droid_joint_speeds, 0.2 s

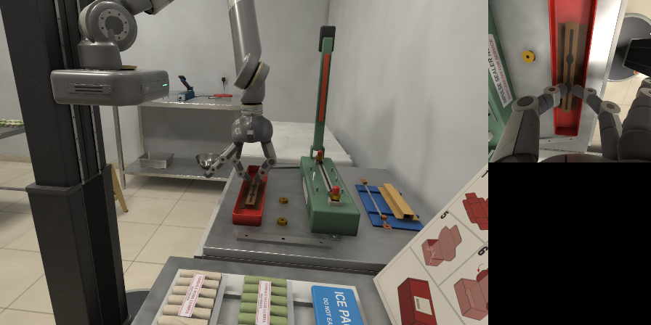R joints -42 49 -40 133 77 33 102, 444 23 57, 5 0 -100, -100 1 -5, 8, tips 0 -17 176, 30 125 157, 0 15 178, -30 125 157. Torso joints 945. Base. Camera 499 -794 366, -10 94 -32, 99 11 3

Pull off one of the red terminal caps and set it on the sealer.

[-0.27, -0.36, -0.37, 0.08, -0.80, 0.15, 0.57, 0.93, 0.000, -0.014, 0.001, 0.000, 0.000, 0.000, 0.000, 0.009, -0.002, 0.000, 0.000, 0.000, 0.000, 0.000, 0.000, 0.00]
